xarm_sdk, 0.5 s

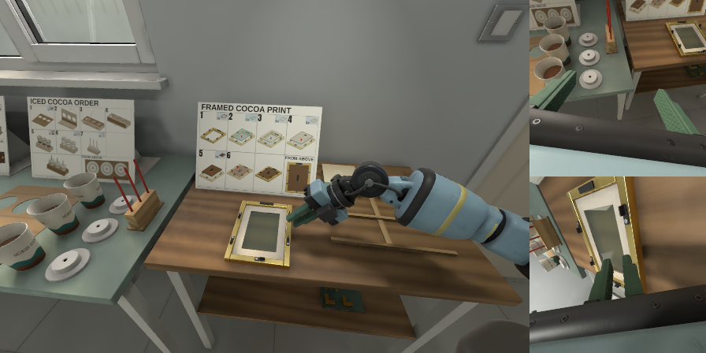R 549 -234 63, 32 63 -71, -32 -63 -71, 15. L 473 328 238, 68 -48 -56, -67 -72 -18, 110. Base. Camera 224 -30 473, 76 -28 -58, -35 -94 0
right.set_servo_cartesian([548.9, -233.9, 62.8, -134.9, 0.2, -27.0])
right.set_gripper_position(116)
left.set_servo_cartesian([472.7, 328.0, 237.9, -161.8, -53.9, -57.6])
left.set_gripper_position(850)
base.move(0.0, 0.0, 0.0)

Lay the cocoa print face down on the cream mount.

right.set_servo_cartesian([564.9, -298.1, 77.7, -133.8, -0.6, -50.0])
left.set_servo_cartesian([472.7, 328.0, 237.8, -161.8, -53.9, -57.5])
base.move(-0.1, -0.1, 0.0)
